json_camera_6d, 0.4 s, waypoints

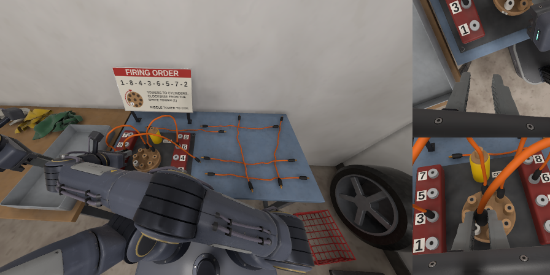R -328 62 560, 8 -12 99, 99 9 -7, 16. L -484 78 427, 9 45 89, 88 38 -28, 28. Base. Head 3 53. Camera 700, 0 -60 -80
{"right": {"position": [-0.328, 0.062, 0.560], "rotation": [0.078, -0.989, -0.128, 0.994, 0.088, -0.070], "gripper": 0.016}, "left": {"position": [-0.484, 0.078, 0.427], "rotation": [0.465, -0.809, 0.360, 0.880, 0.381, -0.283], "gripper": 0.028}, "base": [0.000, 0.000, 0.000], "head": [0.049, 0.921]}

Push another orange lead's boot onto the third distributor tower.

{"right": {"position": [-0.344, 0.047, 0.639], "rotation": [0.040, -0.990, -0.134, 0.999, 0.044, -0.027], "gripper": 0.000}, "left": {"position": [-0.484, 0.078, 0.427], "rotation": [0.466, -0.808, 0.361, 0.880, 0.380, -0.284], "gripper": 0.028}, "base": [0.000, 0.000, 0.000], "head": [0.048, 0.920]}
